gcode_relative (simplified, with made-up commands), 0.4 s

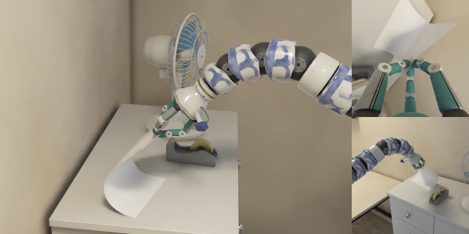R 896 -119 178, 69 -2 -72, 72 -3 69, 2, tips 0 -10 146, 7 4 145, -7 4 146. Camera 746 983 666, 9 -92 -38, -99 -11 3

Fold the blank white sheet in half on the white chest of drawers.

G91 G1 X-22.9 Y-0.1 Z-52.2 A-0.6 B-11.2 C0.1 S0.0
